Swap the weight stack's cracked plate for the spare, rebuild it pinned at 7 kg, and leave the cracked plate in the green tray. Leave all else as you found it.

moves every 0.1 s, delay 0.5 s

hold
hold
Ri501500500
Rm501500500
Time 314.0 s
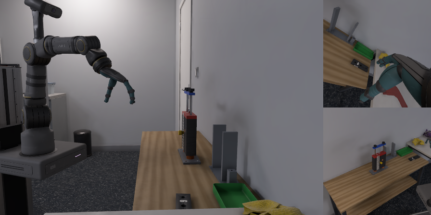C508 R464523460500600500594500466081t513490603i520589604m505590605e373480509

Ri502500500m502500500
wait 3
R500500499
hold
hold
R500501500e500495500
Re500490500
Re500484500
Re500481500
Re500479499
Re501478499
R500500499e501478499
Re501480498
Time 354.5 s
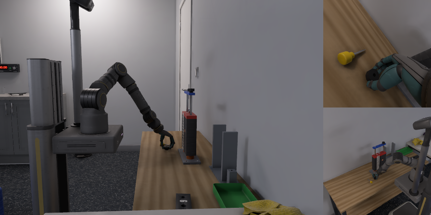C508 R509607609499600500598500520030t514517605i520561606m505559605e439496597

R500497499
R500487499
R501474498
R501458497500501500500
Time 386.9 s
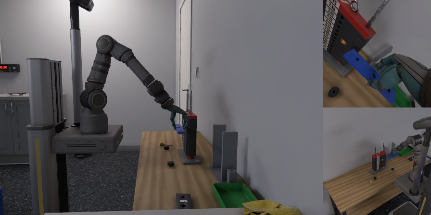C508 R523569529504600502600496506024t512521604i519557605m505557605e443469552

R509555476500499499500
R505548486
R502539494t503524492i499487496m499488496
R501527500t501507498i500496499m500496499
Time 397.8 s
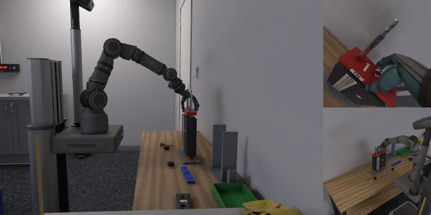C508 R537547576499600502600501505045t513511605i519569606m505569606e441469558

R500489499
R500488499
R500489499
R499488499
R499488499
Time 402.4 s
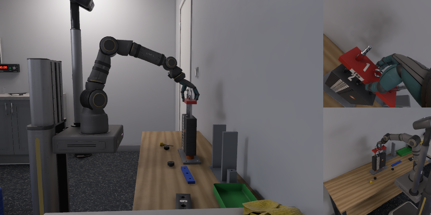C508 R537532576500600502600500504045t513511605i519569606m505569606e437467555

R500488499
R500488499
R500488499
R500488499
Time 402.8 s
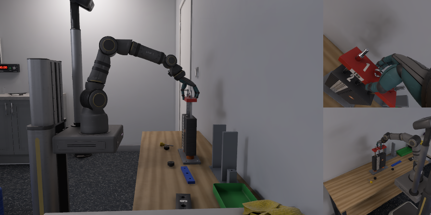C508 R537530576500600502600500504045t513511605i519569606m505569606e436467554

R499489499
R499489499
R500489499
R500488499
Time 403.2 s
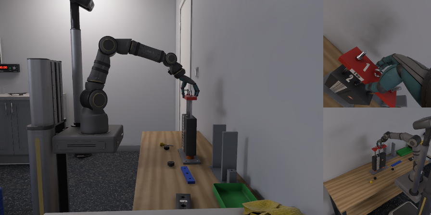C508 R537527576500600502600500504045t513511605i519569606m505569606e436467554

R500488499
R499489499
R500489499
R500488499
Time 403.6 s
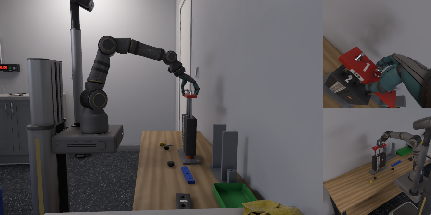C508 R537525576500600502600500504045t513511605i519569606m505569606e436467553

R500488499
R499488499
R499489499
R499489499
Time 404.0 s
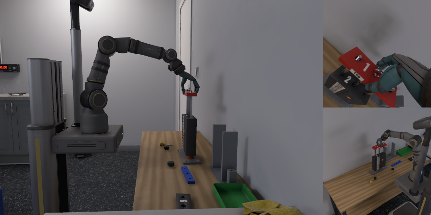C508 R537522576500600502600500504045t513511605i519569606m505569606e435467553

R499489499
R500488499
R499495499
R499497499
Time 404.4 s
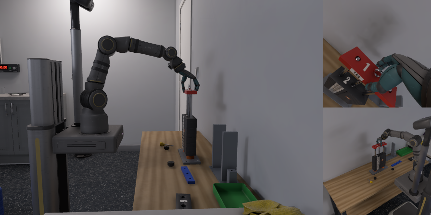C508 R537520576500600502600500504045t513511605i519569606m504569606e435466553

hold
hold
hold
hold
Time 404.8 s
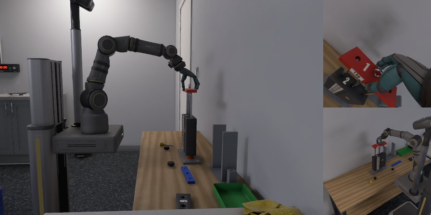C508 R538518576500600502600500504045t513511605i519569606m504569606e435466553

hold
R499493498
R499491498500499499500
R499489499
R500488499
R500488499
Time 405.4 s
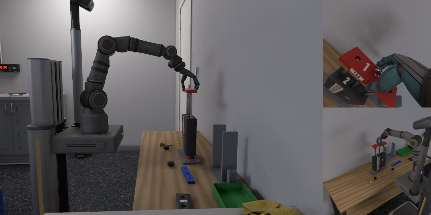C508 R537519576500600502600500504045t513511605i519569606m504569606e435466553

R500488499
R499489499501500500500
R499489499
R499489499
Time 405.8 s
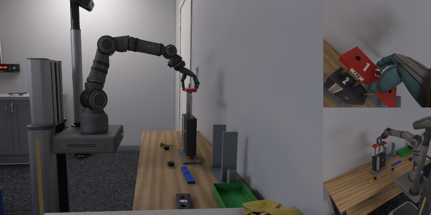C508 R537517576500600501600500505045t513511605i519569606m504569606e435466553

R499495499
hold
hold
hold
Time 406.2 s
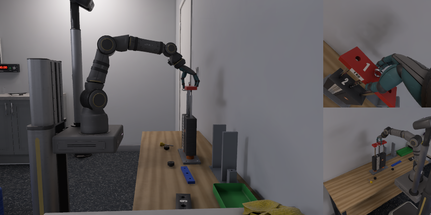C508 R537515576500600502600500505045t513511605i519569606m504569606e435466552

hold
hold
hold
R500495499500500499500
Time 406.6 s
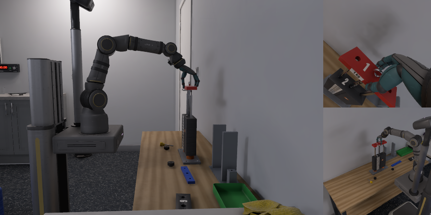C508 R537515576500600502600500505045t513511605i519569606m504569606e435466552

hold
R499495499
hold
R499495499500500501500
R500495499500500502500
R500495499500500502500
hold
R499494499500500500500
R499494499500500499500
hold
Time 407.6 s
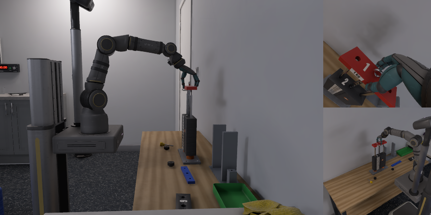C508 R537515576500600502600500505045t513511605i519569606m504569606e435466553

R499495499500500499500
hold
hold
hold
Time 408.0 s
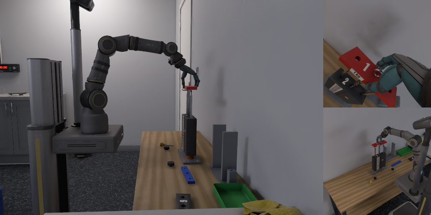C508 R538515576499600502600501505045t513511605i519569606m504569606e436466553

hold
R499495498
hold
hold
R499494499
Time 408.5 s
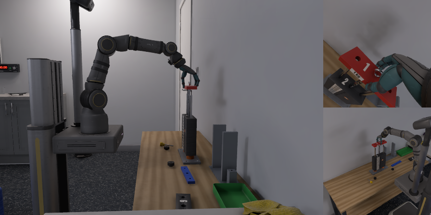C508 R537515576500600502600500505045t513511605i519569606m504569606e435466553

R499492499
R499490499
R499489499
R499489499
R499489499
R499489499
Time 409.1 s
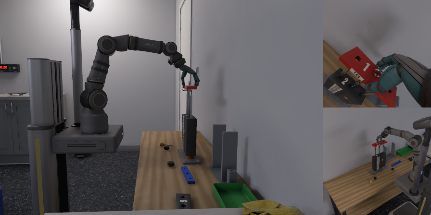C508 R537514576500600502600500505045t513511605i519569606m504569606e435466553

R500489499
R500489499
R500489499
R499488499
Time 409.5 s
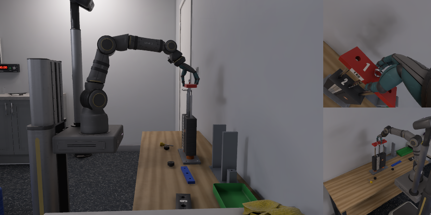C508 R537512576500600502600500505045t513511605i519569606m504569606e435466552

R499488498
R499489498
R499489499
R499489499
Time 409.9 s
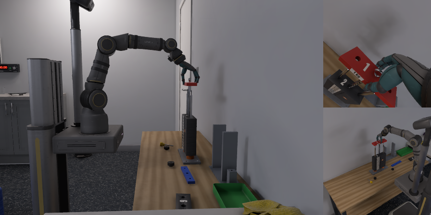C508 R537510576500600502600500505045t513511605i519569606m504569606e435466553

R499489499
R500489499
R500489499
R500489499
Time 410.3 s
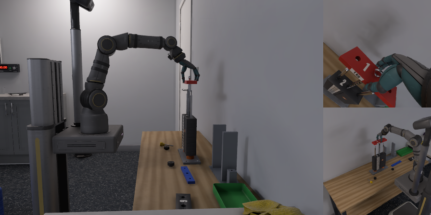C508 R537507576500600502600500505045t513511605i519569606m504569606e435466552

R499489499
R499489499
R499489499
R499490499
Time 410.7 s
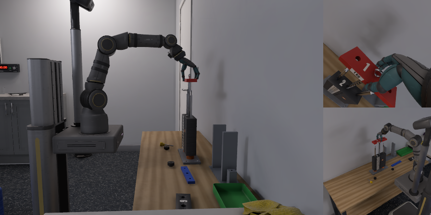C508 R537505576500600502600500505045t513511605i519569606m504569606e436466553

hold
hold
hold
R499489498
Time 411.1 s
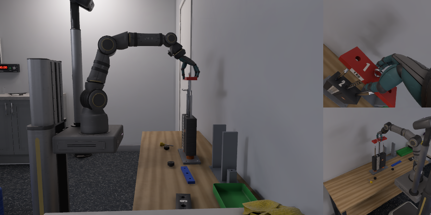C508 R537502576500600502600500505045t513511605i519569606m504569606e436467553

R499483498
R499478499
R499479499
hold
R499490499
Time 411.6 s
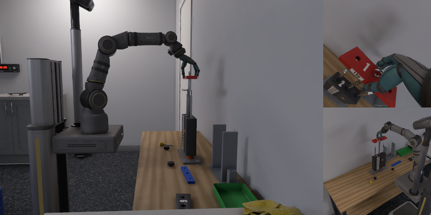C508 R537502576500600502600500505045t513511605i519569606m504569606e436467553

hold
hold
hold
R490495497
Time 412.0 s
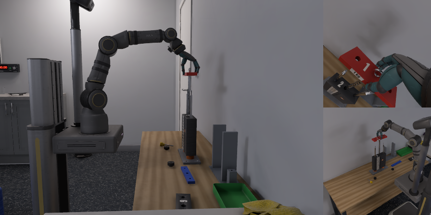C508 R537496576500600502600500505045t513511605i519569606m504569606e437467553

R480495495501500500500
R471495487501499501500
R471496476501499501500
R480498460501499501500
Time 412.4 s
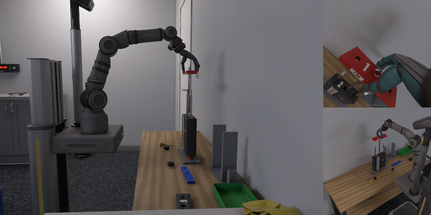C508 R537496576500600502600500505045t513511605i519569606m504569606e437467553

R491499448
R501502440501499500500
R507506439500499500500
R515515444
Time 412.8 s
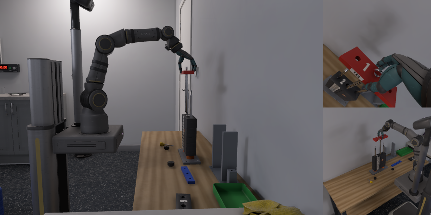C508 R529496573499600502600501505045t514511605i519569606m504569606e429465548

R522523450
R530530458
R534534464
R536536468
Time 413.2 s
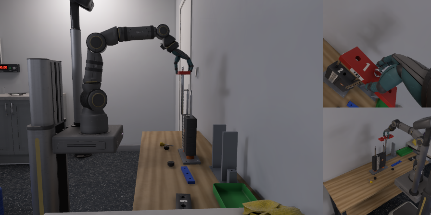C508 R528497556499600503600501506045t514511605i519569606m504569606e426464543

R537537470
R537537470
R537538471
R537537471e546528495
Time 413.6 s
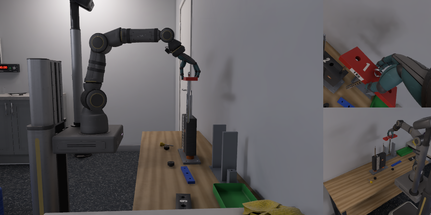C508 R536507539498600503600501507045t514511605i519569606m504569606e435466546

R536537471e545532491
R536537471e543535486
R535537472
R529538477
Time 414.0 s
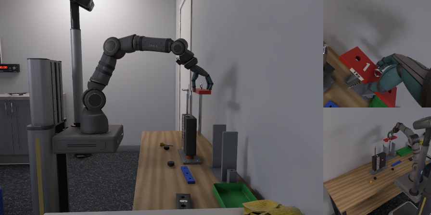C508 R549521529498600503600502507045t514511605i519569606m504569606e452472548

R520537484
R511531492
R504526498t502535490i499482497m500482495
R500518501t500513499i500494500m500494499
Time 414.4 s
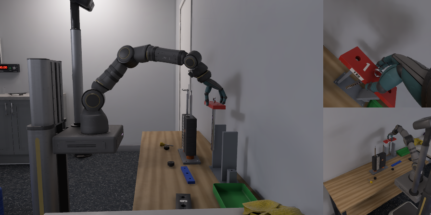C508 R562536518498600503600502507045t514511605i519569606m504569606e467484543

R498512501t500499500i500501500m500501500
R499504501t500499500
Rt500499500i500502500m500502500
Rt500499499i500502500m500502500
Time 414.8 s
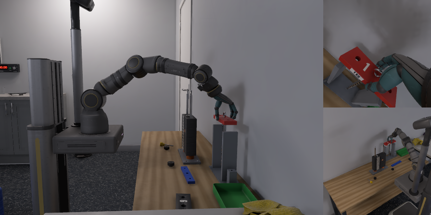C508 R569550513498600503600501507045t514511605i519569606m504569606e473493539

R499501500t500495499i500506500m500505500
Rt500489499i500510500m500509500
Rt500493500i501507500m501506500
R500498500t500497500i501502499m501502499
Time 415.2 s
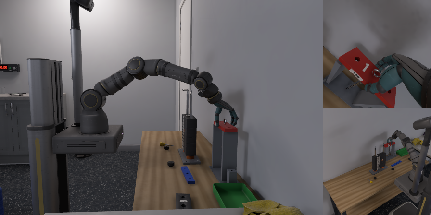C508 R569554513499600503600501507051t513508605i519571606m504571606e474493539

R500489500t500501500i501498499m501498499
R499478501t500502500i500497500
R497467502i500497500
R492462504i500498500
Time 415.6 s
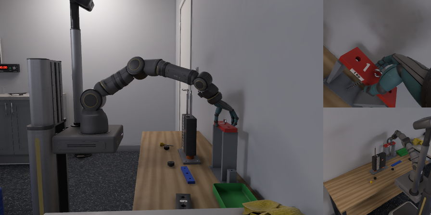C508 R569554513499600503600501507067t513500604i519580606m505579606e474493539

R480469509
R467481516500501500500
R454493523499502500500
R445499527
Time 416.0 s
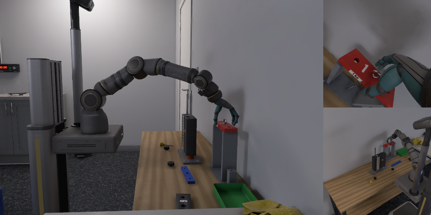C508 R569550513499600503600501507064t513501604i520578605m505577605e473491540

R440502529499502500500e444463516
R439503530e441468508
R440503530499502501500
R441503531499502501500
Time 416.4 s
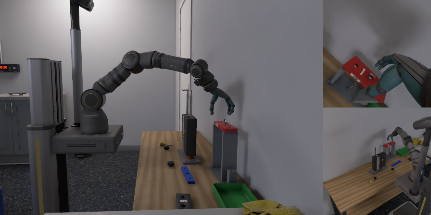C508 R559540518500600503600500505063t513501604i520576605m506577605e463480544

R444504536499503501500
R450505542499503501500
R460504550499503501500
R469503556498504500500
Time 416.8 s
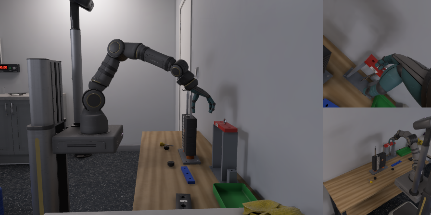C508 R538541529500600501600500503063t513501604i520576605m506577605e442468548

R477503560498505500500
R485504561498505500500
R501505556499504500500
R519506547499503500500
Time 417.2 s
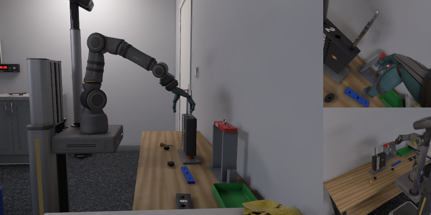C508 R520543543500600500600500500063t513501604i520576605m506577605e423464540

R539506535
R552506525500501500500
R553507516
R546509510
